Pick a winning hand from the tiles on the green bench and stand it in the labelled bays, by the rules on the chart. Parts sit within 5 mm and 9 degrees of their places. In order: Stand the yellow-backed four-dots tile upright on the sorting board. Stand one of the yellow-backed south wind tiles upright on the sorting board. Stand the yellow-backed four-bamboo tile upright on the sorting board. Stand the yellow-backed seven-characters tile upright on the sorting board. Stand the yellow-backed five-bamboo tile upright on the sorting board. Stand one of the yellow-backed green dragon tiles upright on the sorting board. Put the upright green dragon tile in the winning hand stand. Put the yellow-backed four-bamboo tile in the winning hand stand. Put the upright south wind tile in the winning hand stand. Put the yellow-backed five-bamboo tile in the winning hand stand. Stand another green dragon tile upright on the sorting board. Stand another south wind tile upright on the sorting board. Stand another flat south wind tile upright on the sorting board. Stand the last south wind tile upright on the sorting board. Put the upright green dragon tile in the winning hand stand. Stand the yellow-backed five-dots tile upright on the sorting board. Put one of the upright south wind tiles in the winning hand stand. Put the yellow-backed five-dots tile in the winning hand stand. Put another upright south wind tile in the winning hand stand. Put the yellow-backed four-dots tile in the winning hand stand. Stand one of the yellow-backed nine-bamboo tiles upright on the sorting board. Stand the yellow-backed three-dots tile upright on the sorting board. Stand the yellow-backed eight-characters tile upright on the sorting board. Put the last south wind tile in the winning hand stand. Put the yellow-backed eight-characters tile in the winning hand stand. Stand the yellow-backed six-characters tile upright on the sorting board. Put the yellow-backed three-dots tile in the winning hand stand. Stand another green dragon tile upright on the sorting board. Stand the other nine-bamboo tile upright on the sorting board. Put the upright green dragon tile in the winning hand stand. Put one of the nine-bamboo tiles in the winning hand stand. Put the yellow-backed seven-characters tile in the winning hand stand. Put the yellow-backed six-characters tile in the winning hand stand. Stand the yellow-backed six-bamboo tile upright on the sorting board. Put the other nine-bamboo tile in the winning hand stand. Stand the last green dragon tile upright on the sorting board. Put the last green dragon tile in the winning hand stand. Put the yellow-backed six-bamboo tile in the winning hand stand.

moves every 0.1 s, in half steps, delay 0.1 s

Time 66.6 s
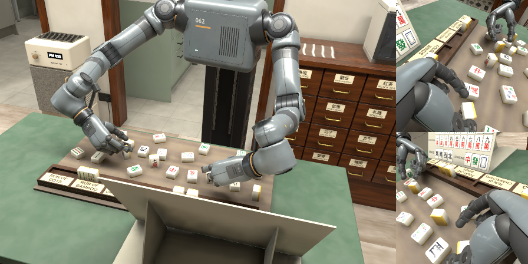C532 R453649466569566530526516405026t517517623i526575625m506543571r487541563e418614564 L521647436485568572593485534021t517479623i526428625m506455569r487458561e584626490

R601496503491524523500 L561496468475522499500m500501504r500501504
R601498503493524522500r500500501 L567496467475522499500e533470483
R601502503493522522500m500500501e520526496 L567498467473522500500e542468485
R599506503494522522500e532538485 L565500469474522502500r500500501e535472490
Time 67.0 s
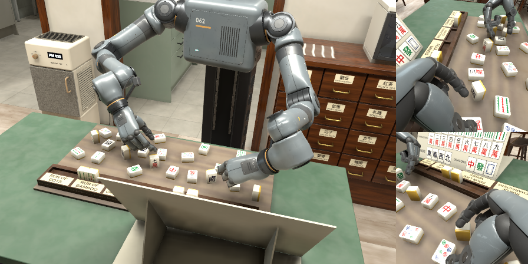C532 R474648466560579514507513401027t517516623i526576625m506544574r487540566e417615570 L535646430497581559597489520022t517480623i526427625m506456574r487460566e592618486

R586518502496520519500 L554506476474522504500
R567528500495516515500 L541510481476520503500
R545524498496510511500 L528508488478518503500
R525516501499506506500 L513502495482514504500
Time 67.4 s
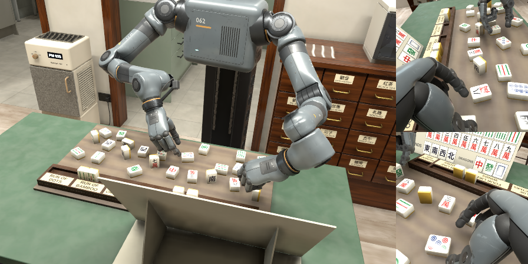C532 R493652466549587504491509401027t517516623i526576625m506544575r487540567e425623566 L547648424504591541600493506022t517480623i526427625m506456575r487460567e598615485

R511508502499504504500 L504500499490508502500
L502500500
R498500500500500500500
R498500498
